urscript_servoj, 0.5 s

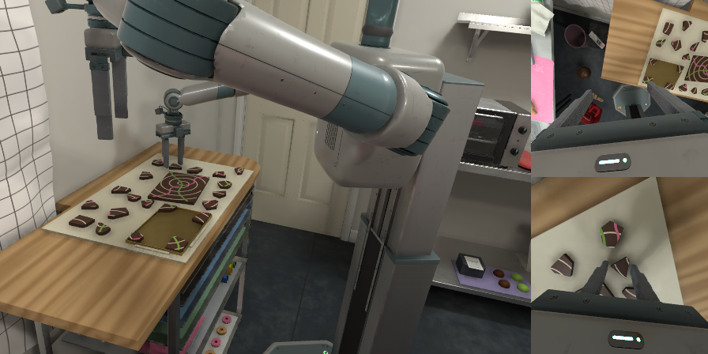R joints 47 71 -62 80 79 -75 60, 531 -631 32, 0 0 -100, -80 -60 0, 54. L joints 109 28 -88 97 108 -98 71, 586 104 413, 0 0 -100, 0 -100 0, 128. Torso joints 802. Base. Camera 421 842 634, -17 -90 -40, -99 14 10
servoj([0.8206, 1.2422, -1.0774, 1.3974, 1.3818, -1.3071, 1.0478]) # right
rq_move(148) # right
servoj([1.8999, 0.4832, -1.5413, 1.6956, 1.8833, -1.7116, 1.2403]) # left
rq_move(0) # left
set_torso([0.802])
set_base([0.000, 0.000, 0.0000])

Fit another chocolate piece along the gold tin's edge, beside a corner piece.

servoj([0.8170, 1.2389, -1.0779, 1.3930, 1.3799, -1.3030, 1.0470]) # right
set_base([0.000, 0.000, -0.0004])
